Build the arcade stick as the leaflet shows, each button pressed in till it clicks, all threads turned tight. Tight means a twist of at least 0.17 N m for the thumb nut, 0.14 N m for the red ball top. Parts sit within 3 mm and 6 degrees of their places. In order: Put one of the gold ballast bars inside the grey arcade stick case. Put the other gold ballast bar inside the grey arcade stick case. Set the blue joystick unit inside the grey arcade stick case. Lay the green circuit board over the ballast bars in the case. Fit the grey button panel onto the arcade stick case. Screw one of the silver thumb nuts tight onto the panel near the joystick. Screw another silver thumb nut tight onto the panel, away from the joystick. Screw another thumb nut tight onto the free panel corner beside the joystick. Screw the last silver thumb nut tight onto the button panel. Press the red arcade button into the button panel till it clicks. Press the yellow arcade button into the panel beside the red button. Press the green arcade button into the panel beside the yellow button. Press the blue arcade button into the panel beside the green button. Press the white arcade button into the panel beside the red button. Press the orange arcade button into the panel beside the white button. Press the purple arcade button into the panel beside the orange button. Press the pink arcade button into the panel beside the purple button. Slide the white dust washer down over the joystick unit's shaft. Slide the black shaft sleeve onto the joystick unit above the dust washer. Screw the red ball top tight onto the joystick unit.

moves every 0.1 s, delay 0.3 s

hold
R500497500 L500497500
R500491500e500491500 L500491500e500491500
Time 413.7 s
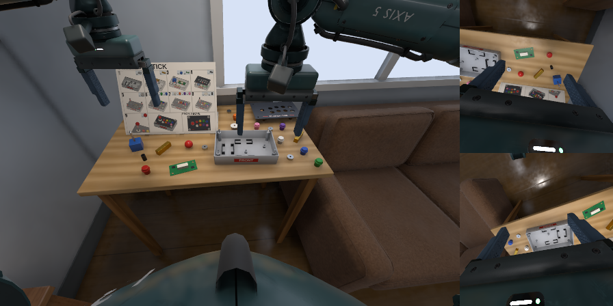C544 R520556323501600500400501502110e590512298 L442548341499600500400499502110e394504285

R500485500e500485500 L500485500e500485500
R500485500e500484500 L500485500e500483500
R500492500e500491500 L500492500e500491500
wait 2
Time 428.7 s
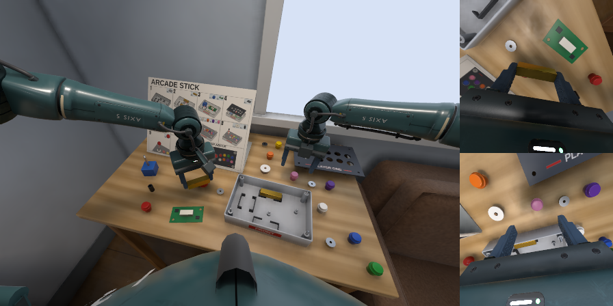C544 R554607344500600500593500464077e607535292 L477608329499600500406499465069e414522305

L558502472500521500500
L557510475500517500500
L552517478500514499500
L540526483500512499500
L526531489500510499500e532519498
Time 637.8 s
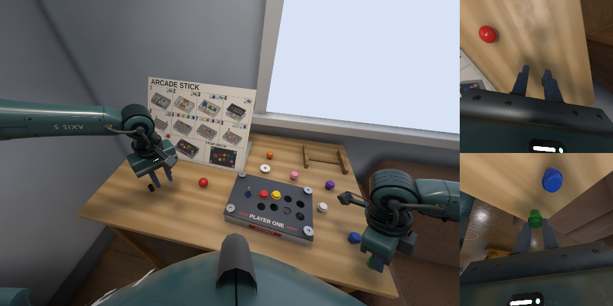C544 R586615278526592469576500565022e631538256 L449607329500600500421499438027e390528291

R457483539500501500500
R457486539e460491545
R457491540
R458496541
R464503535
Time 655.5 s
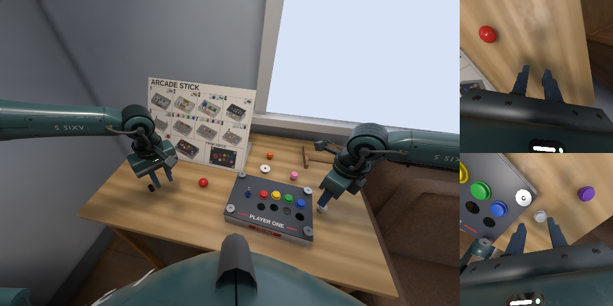C544 R569611316500600499576501565040e625533270 L449608329500600500421499438027e390528291

hold
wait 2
R500508501
R500516501
R500519500
R500515500501500500476
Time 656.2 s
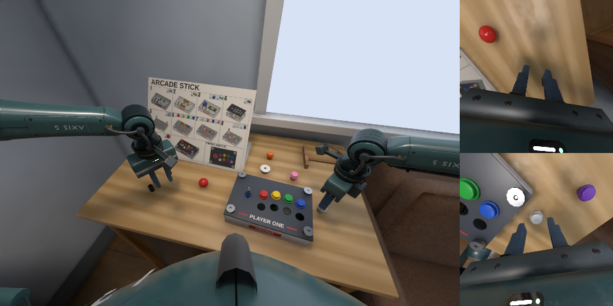C544 R571614316500600500576500565040e625534269 L449608329500600500421499438027e390528291

R499509500
R500504500
hold
hold
hold
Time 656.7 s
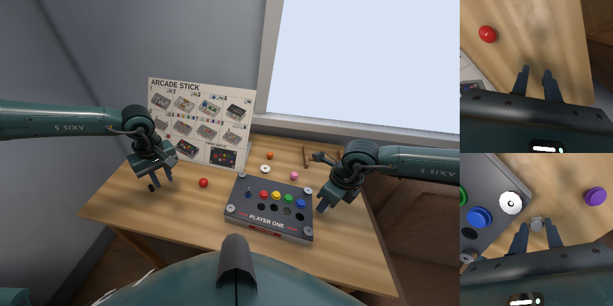C544 R571621316500600500576500565027e625537271 L449608329500600500421499438027e390528291

R500495500500500500493
R500488499500500500504e500492499 Le500501500
R498475500
R496466499
R488461498499499500500
R479463495499498499500
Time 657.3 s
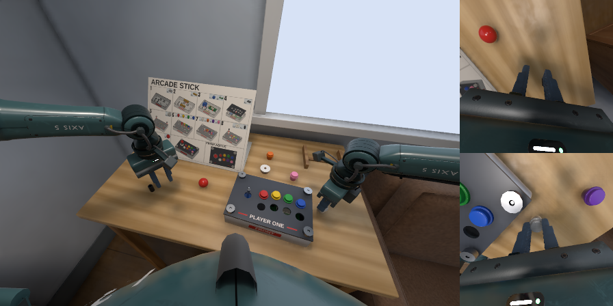C544 R571619316500600500576500565022e625536271 L449608329500600500421499438027e390528291

R467472493500497499500
R457483491500496500500
R448492492499496500500e474488535
R442497494
R440503497500500500500
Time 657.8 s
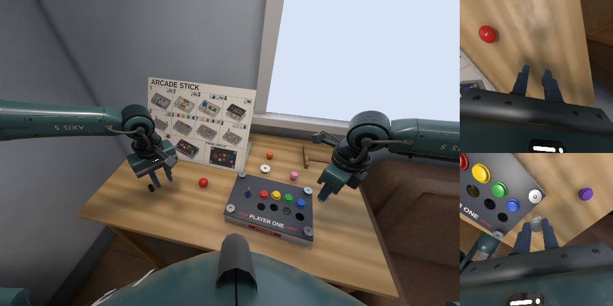C544 R565603315501600500575499566022e623529273 L449608329500600500421499438027e390528291

R442508499500502501500
R450511501500503501500
R460513503500504501500
R475514502500504501500
R488513501e486505508
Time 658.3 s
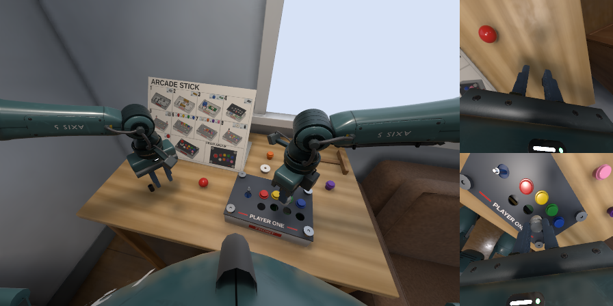C544 R534601311501600500573499569022e604526293 L449607329500600500421499438027e390528291

R496508500
hold
hold
hold
hold
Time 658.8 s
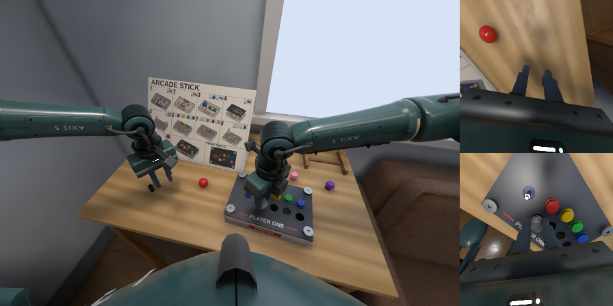C544 R522608312500600499576500565022e593530301 L449608329500600500421499438027e390528291

hold
R501501501
R501502501
R500506500
R500510500
R500512500
R500512500
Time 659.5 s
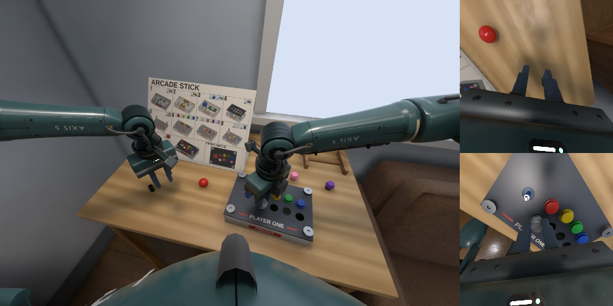C544 R522608312500600499576500565022e593530300 L449608329500600500421499438027e390528291

R500512500
R500511500
R500513500
R500516500
R500516500
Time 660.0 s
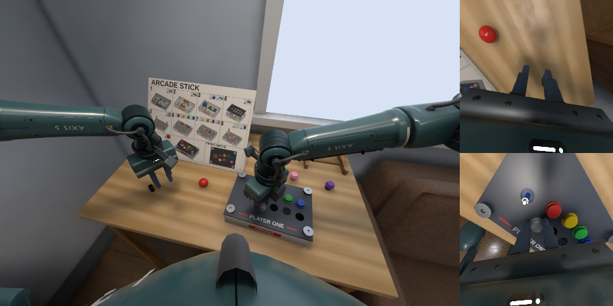C544 R522613312500600500576500565022e593533301 L449608329500600500421500438027e390528291

R501514500500500500500
R501510500
R501506500
R500502500
R500499500
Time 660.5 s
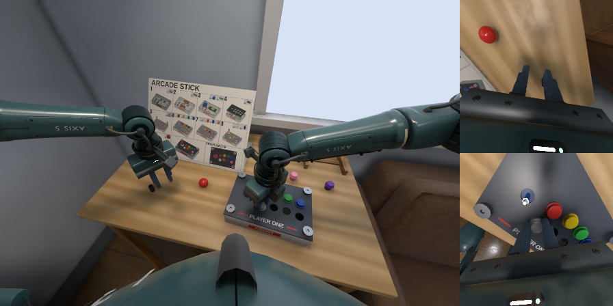C543 R522613312500600500576500565022e592533302 L449608329500600500421500438027e390528291

R500498500
hold
hold
R500500500
hold
hold
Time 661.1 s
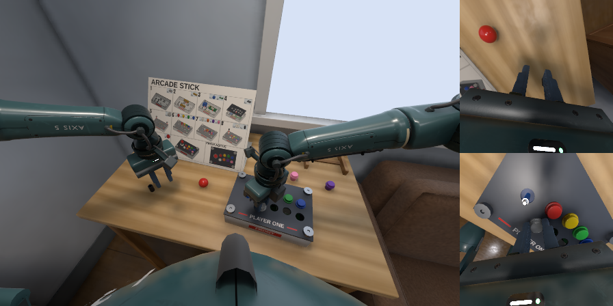C544 R522613312500600500576500565022e593533301 L449608329500600500421499438027e390528291

hold
R500500500500500500510
R500500500500500500505
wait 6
R500491500
R501483501
R504483509
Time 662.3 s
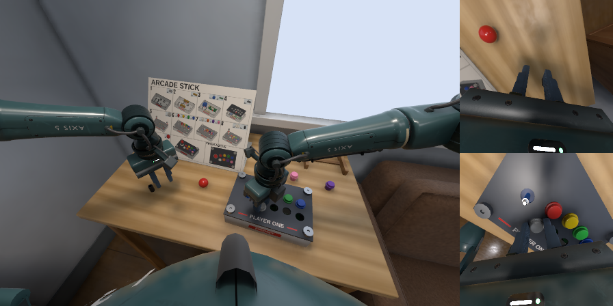C544 R522613312500600500576500565027e593533301 L449608329500600500421499438027e390528291

R509489519
R514493535500499500500
R518496547500498500513
R522500555500498500500
R523504556500498500500
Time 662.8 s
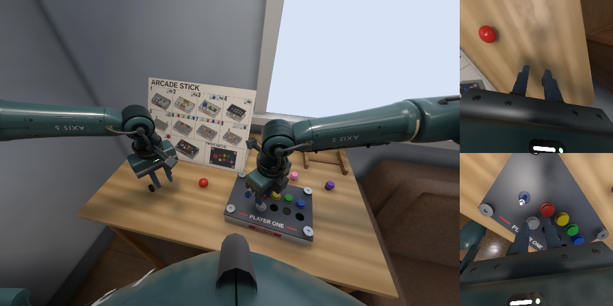C544 R523608314500600500576500565027e594530300 L449608329500600500421499438027e390528291

R524508558
R523512557
R520513558
R514510556501501500500
R507506552501502500500
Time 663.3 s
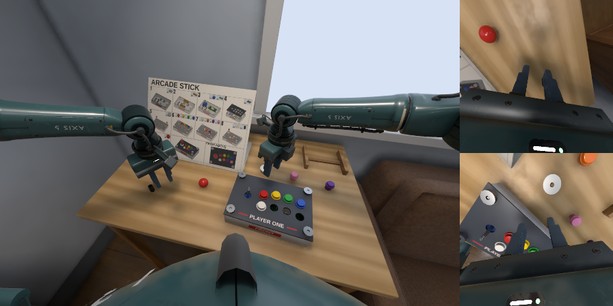C544 R534608343500600499574500568040e594533301 L449608329500600500421499438027e390528291

R501504544501502499500
R498505529501502499500
R498508517
hold
hold
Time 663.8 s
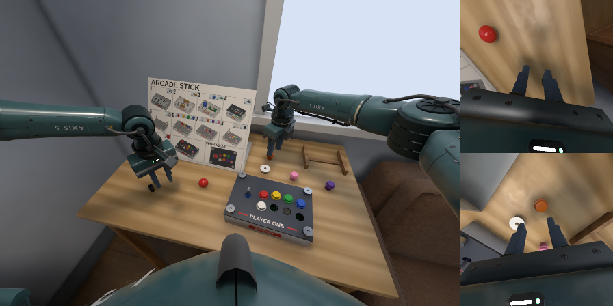C544 R540612368500600499575501566040e578541307 L449608329500600500421499438027e390528291

R500500500
hold
R500502500
R500508500
R499516500
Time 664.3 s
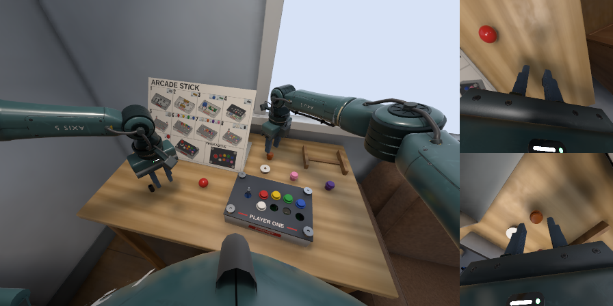C544 R540614374501600500576500565040e572543308 L449608329500600500421499438027e390528291

R499519500
R499516500500500501476
R500509500
R500504500500500500500
hold
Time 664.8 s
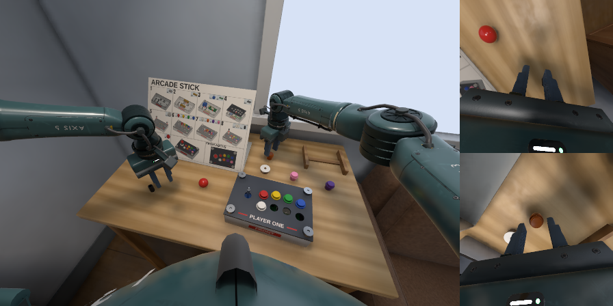C544 R540620374501600500576500565040e571546308 L449608329500600500421499438027e390528291

hold
hold
R500495500500500500493
R501488499
R501479490
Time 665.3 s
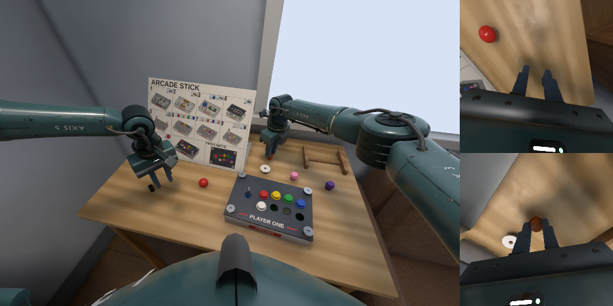C544 R540622374500600500576500565022e570548308 L449608329500600500421499438027e390528291

R501474478e532475494
R499474463
R496475451
R491479443499499500500
R486481440
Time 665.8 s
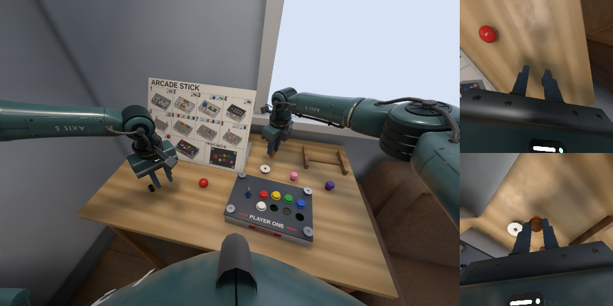C544 R540615370500600501576499565022e578542307 L449608329500600499421499438027e390528291

R483484438499499500500
R483486436
R487490437e515487489
R491493438e512489490
R495502448499501500500e511496492
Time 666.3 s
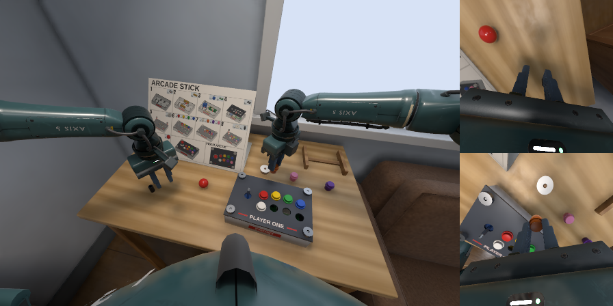C544 R534604338500600501575499566022e596531299 L449608329500600499421499438027e390528291

R498512461e507503496
R500518477499501500500
R500518489
R500512496
hold
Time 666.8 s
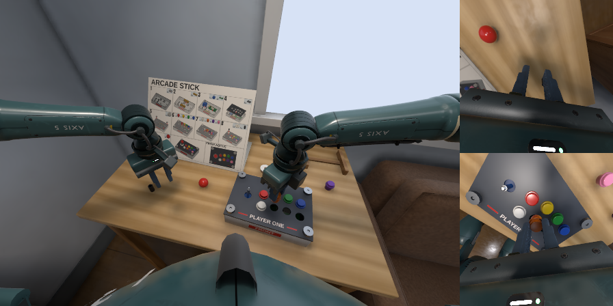C544 R531604313500600500575499566022e602527295 L449608329500600500421499438027e390528291

hold
hold
hold
hold
R500500501
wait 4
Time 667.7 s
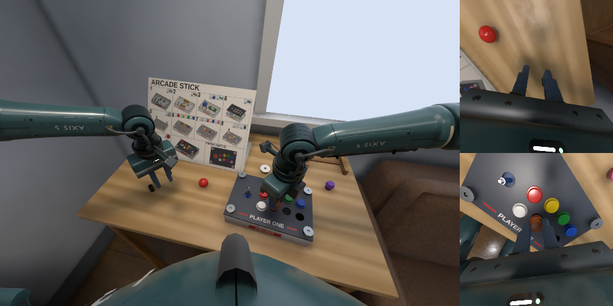C544 R532608311500600500576500565022e602530295 L449608329500600500421499438027e390528291

R500501500
R500506499
R500510500
R500512500
R500512500
R500512500
R500511500
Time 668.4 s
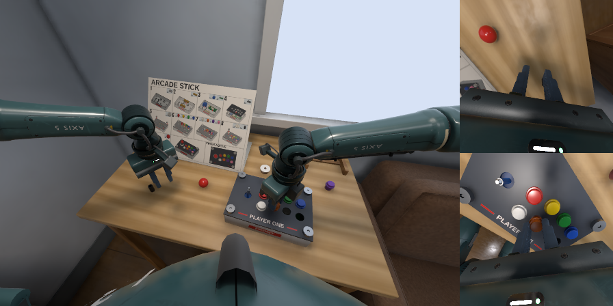C544 R531610311500600500576500565022e602531296 L449608329500600500421499438027e390528291

R500513500
R500516500
R500516500
R500515500
R500511500
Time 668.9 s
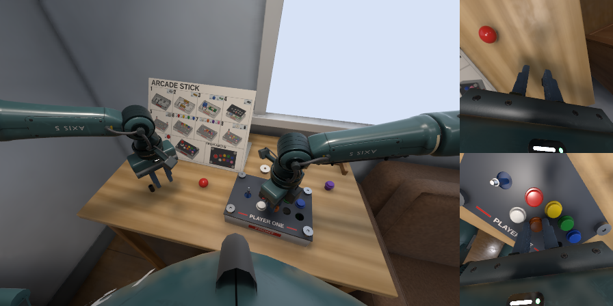C543 R531613312500600501576499565022e601533297 L449608329500600500421500438027e390528291

R500506500
R500502500
R500499500
hold
hold
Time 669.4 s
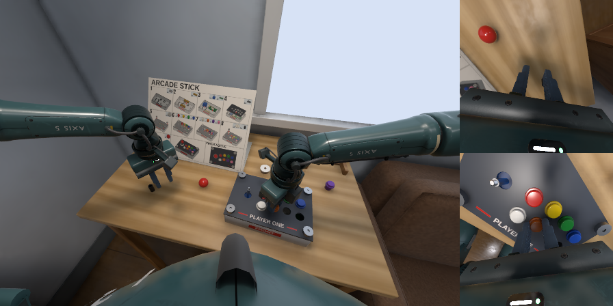C544 R531613311500600500576500565022e601533296 L449608329500600500421499438027e390528291

R500499500500500500510
R500499500500500500505
hold
hold
hold
hold
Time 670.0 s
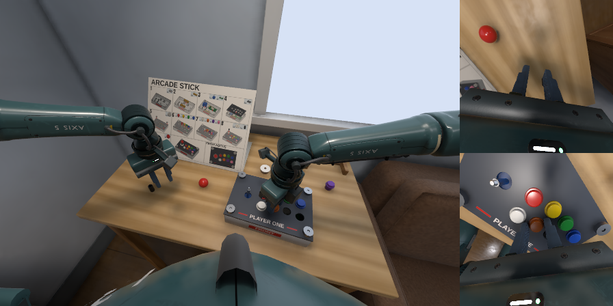C544 R531613311500600500576499565031e601533296 L449608329500600500421499438027e390528291

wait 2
R500492500
R501484501
R508483504
R517486508
R532489515e523492481
R543491521500500500513e527495476
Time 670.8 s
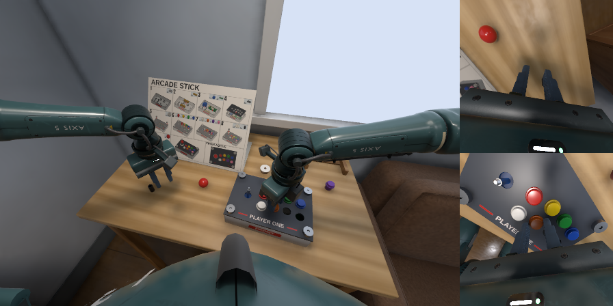C544 R531611311500600500576500565027e602532295 L449608329500600500421499438027e390528291

R551495524e528499473
R552499524e525502474
R554503525e520503477
R553506525
R552509525500500500500
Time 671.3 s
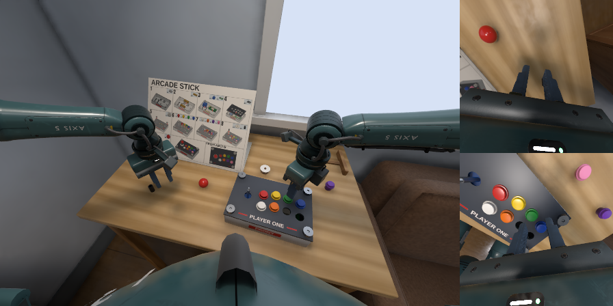C544 R548605319500600500576500565039e613529286 L449608329500600500421499438027e390528291

R550512524
R542515520
R534515516
R521514510
R511511506
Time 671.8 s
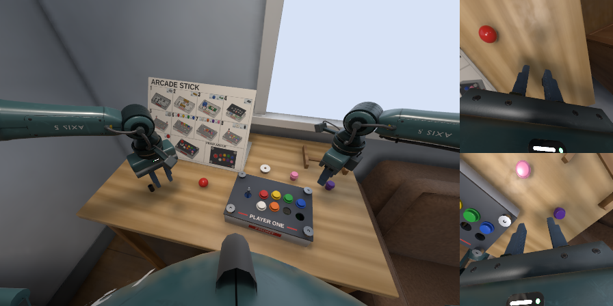C544 R575608332500600500576501565040e621532276 L449608329500600500421499438027e390528291

R504507502
hold
hold
R500500500
R500501500
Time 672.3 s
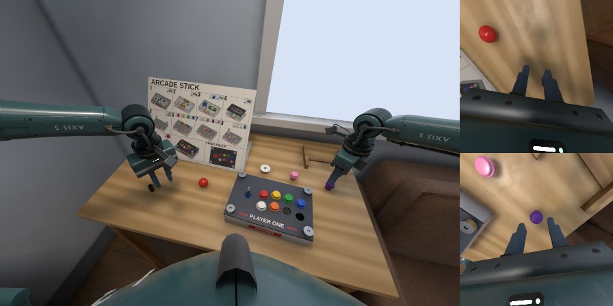C544 R586614338500600500576500565040e622535275 L449608329500600500421499438027e390528291

R500508500
R499516500
R499519500
R500515500500500500476
R500509500
R500504500
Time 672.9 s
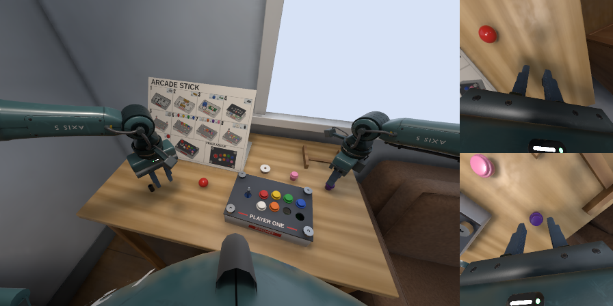C544 R586617338500600500576500565040e621536276 L449608329500600500421499438027e390528291

hold
hold
hold
R500500500500500500493
hold
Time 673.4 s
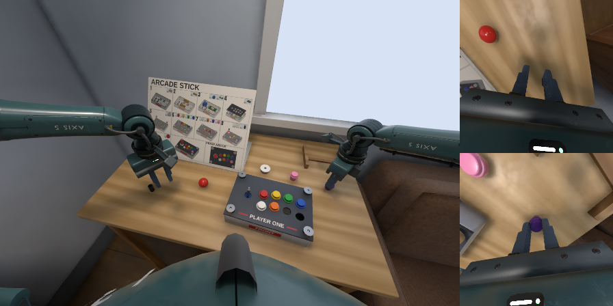C544 R586622337500600500576500565022e621538277 L449608329500600500421499438027e390528291

R500500500500500500504
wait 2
R500495500
R500488500
R497477497e503488495
R492470493500501500500
R481468485499503500500
R470470477499504500500
R462474471
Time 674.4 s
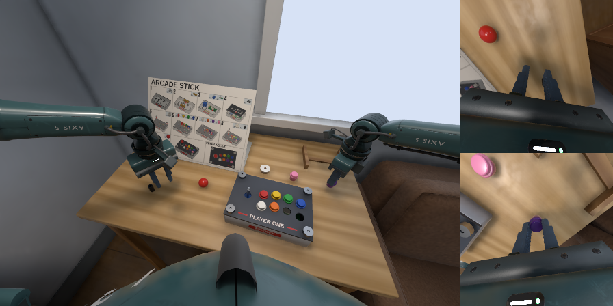C544 R585615337500600500576500565022e622536276 L449608329500600500421499438027e390528291

R456478468500500500500
R452483468500498500500e492488509
R451488469499497500500e487489516
R450496471499497500500
R450504474
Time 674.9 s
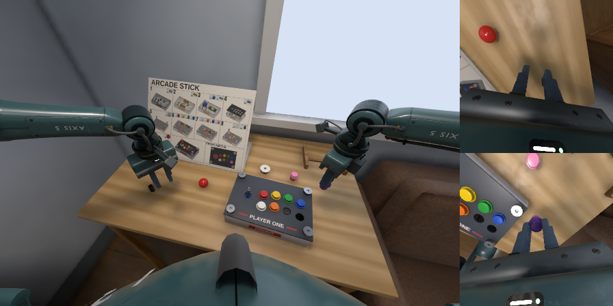C544 R570602325500600500578500562022e623530274 L449608329500600500421499438027e390528291

R457513479
R467518485
R481518492
R491515497
R497508499
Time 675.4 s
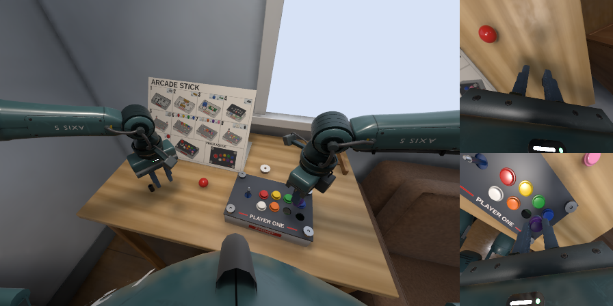C544 R544602310501600500576499565022e613527285 L449608329500600500421499438027e390528291

hold
hold
hold
R501501500
R501502500
R501506500
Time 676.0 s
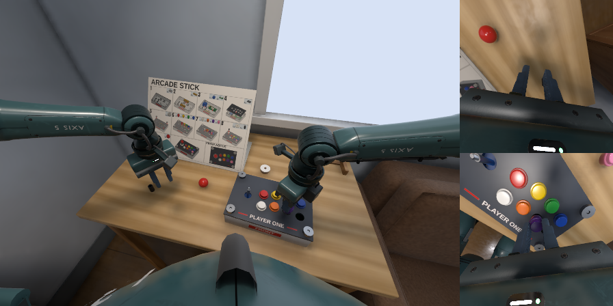C544 R540607308500600500576500565022e609530289 L449608329500600500421499438027e390528291

R500510500
R500512500
R500512500e499502502
R500512500
R500511500
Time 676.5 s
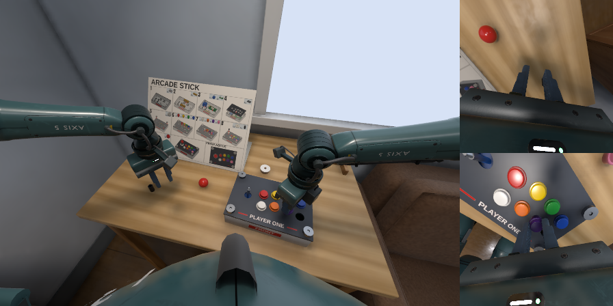C544 R540610308501600499576500565022e609531289 L449608329500600500421499438027e390528291

R500513500
R500516500
R500516500
R501514500
R501510500
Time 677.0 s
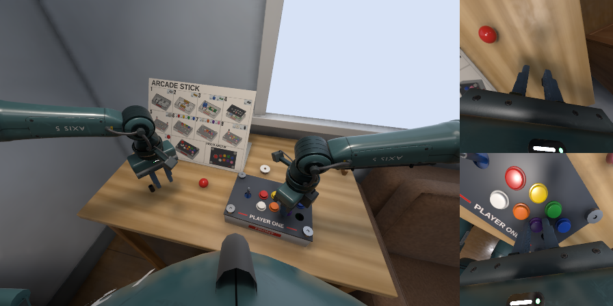C543 R540614309501600500576499565022e609533291 L449608329500600500421500438027e390528291

R501506500
R500502500
R500499500
hold
hold
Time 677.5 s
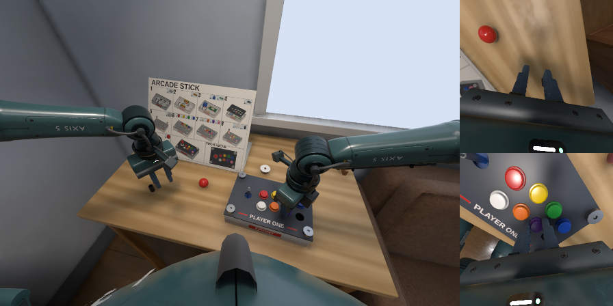C544 R540613309500600500576500565022e609533290 L449608329500600500421499438027e390528291

R500498500500500500510
R500498500500500500505
hold
hold
hold
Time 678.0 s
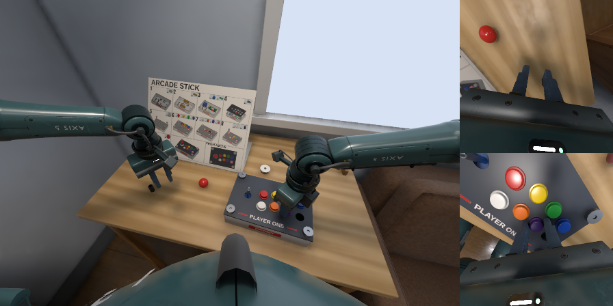C544 R540613308501600500576500565028e609533290 L449608329500600500421499438027e390528291

hold
R500493500
R501485501
R505483510
R510487521500500500513
R517493537
R523498549e501499499
R525504556e496502504
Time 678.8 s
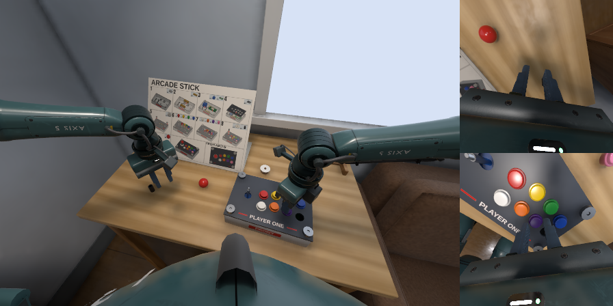C544 R541608310501600500576500565027e610531289 L449608329500600500421499438027e390528291

R526508558e492506508
R523512551500500500500e490510510
R519514542e489510510
R512515527e491510508
R507514515e494507505
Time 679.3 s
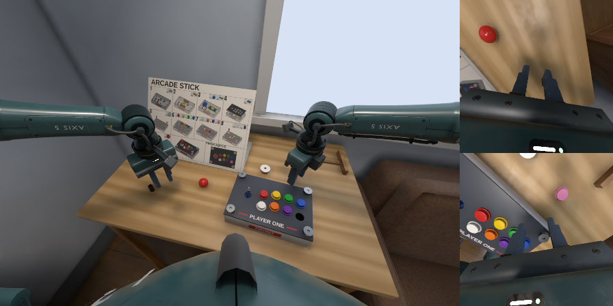C544 R552608335500600499576500565040e609531290 L449608329500600500421499438027e390528291

R502509506
hold
hold
hold
hold
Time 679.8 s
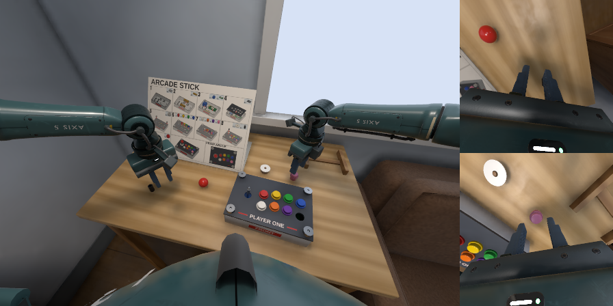C544 R557614348500600499576500565040e604535294 L449607329500600500421499438027e390528291

R501508499
R501516499
R500519499
R499515500500500501476
R500509500
